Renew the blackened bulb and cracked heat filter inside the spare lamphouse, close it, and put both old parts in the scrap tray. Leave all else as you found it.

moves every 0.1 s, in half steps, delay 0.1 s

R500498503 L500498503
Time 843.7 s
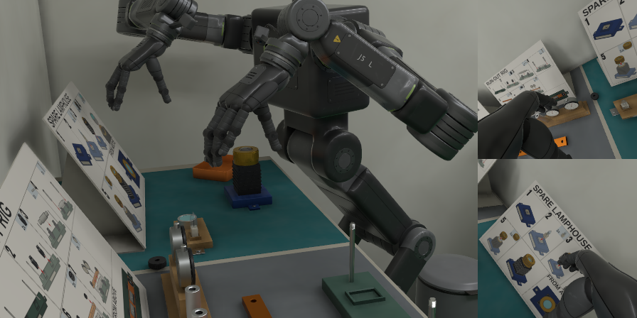C516 R443557562500600500411500455096t515488623i521606624m504606625r487607622l472604602e431517645 L497561471500600500589500545096t515512623i521394624m504394625r487393622l472396602e582558486

B498502499
B494508496
B489516493
B484524489
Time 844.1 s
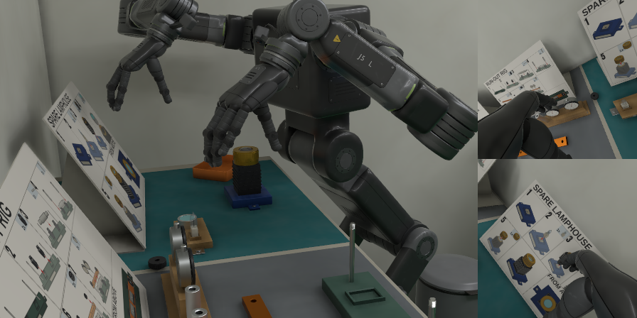C516 R444558562500600500411500455096t515488623i521606624m504606625r487607622l472604602e432517645 L497561470500600500589500545096t515512623i521394624m504394625r487393622l472396602e583558485

L509498499 B478532485
B474538482
R504498499 B470544480
B467549478
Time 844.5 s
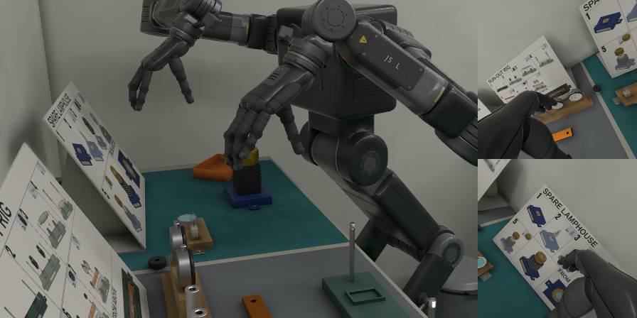C516 R458557558500600500409500460096t515488623i521606624m504606625r487607622l472604602e448517642 L507561464500600500591500540096t515512623i521394624m504394625r487393622l472396602e592558476

B465553476
B463555474
B462557473
B462557474
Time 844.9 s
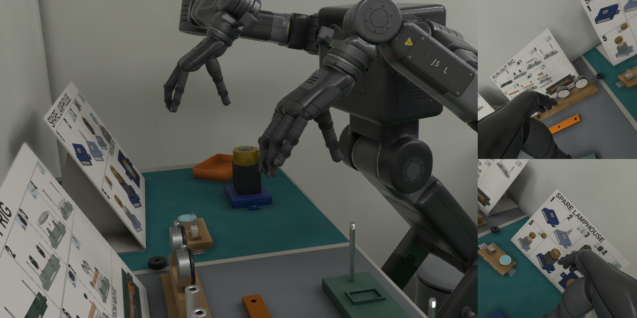C516 R478557550500600500406500467096t515488623i521606624m504606625r487607622l472604602e473517634 L520561452500600500594500534096t515512623i521394624m504394625r487393622l472396602e605558459

B462557474
B463554475
B465551477
B468547479
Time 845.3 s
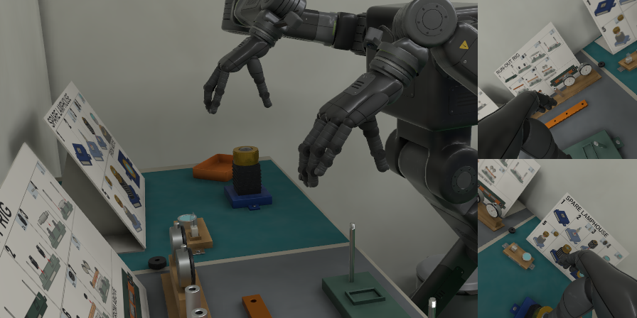C516 R499557540500600500403500474096t515488623i521606624m504606625r487607622l472604602e501517625 L533561440500600500597500526096t515512623i521394624m504394625r487393622l472396602e618558440

B473541481
B477535483
B481527487
B486520491
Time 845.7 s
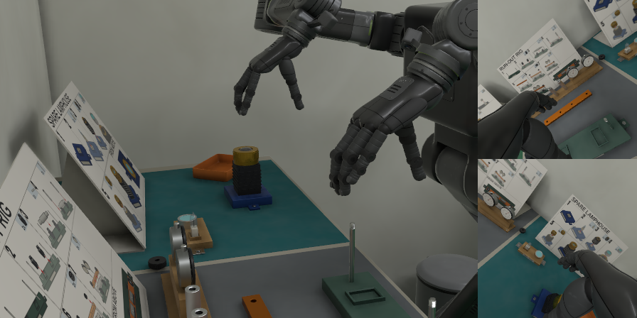C516 R513557532500600500402500479096t515488623i521606624m504606625r487607622l472604602e520517617 L542561430500600500598500521096t515512623i521394624m504394625r487393622l472396602e627558425

B491512494
B496505498
hold
hold
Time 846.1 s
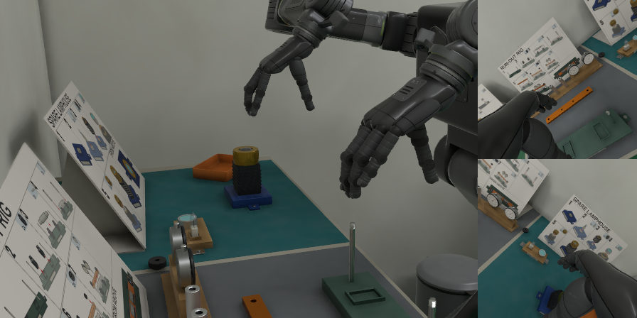C516 R517557530500600500402500481096t515488623i521606624m504606625r487607622l472604602e527517614 L544561428500600500598500519096t515512623i521394624m504394625r487393622l472396602e630557419

hold
hold
hold
hold
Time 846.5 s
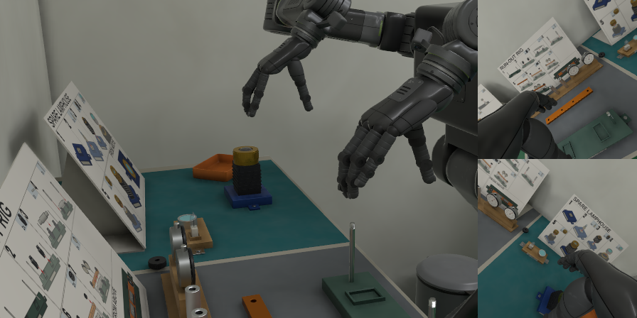C516 R516557530500600500402500480096t515488623i521606624m504606625r487607622l472604602e527517613 L543561428500600500598500520096t515512623i521394624m504394625r487393622l472396602e630558420

hold
hold
hold
hold
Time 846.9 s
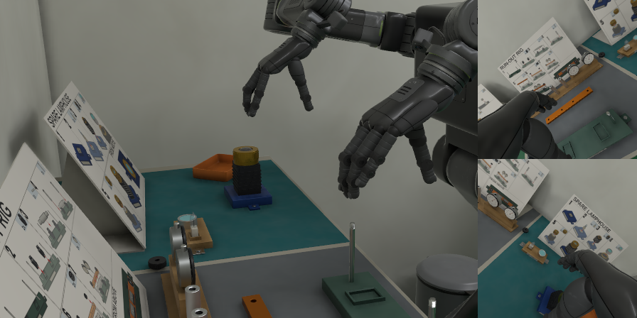C516 R516557530500600500402500481096t515488623i521606624m504606625r487607622l472604602e527517613 L544561428500600500598500520096t515512623i521394624m504394625r487393622l472396602e630558420

hold
Rr500498500
Ri501500500m501500500r500475500l501490505
Ri502500500m502500500r501445484l504460505
Ri502500500r502441459l507438483
Rr502462446l506448456
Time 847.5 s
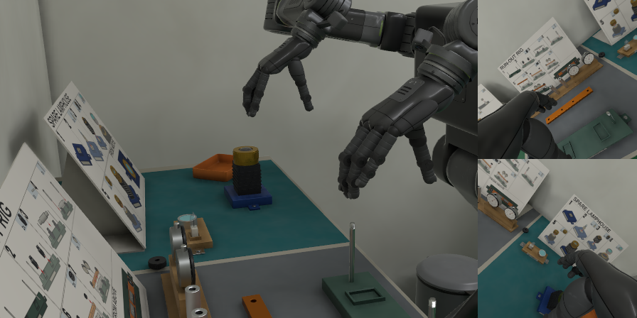C516 R516557530500600500402500481096t515488623i522605624m505606625r488578620l473589609e527517613 L544561428500600500598500520096t515512623i521394624m504394625r487393622l472396602e630558420

Rr501488462l503476456
Rr501499484l500498474
Rl500501494
Rr500500499l501500498
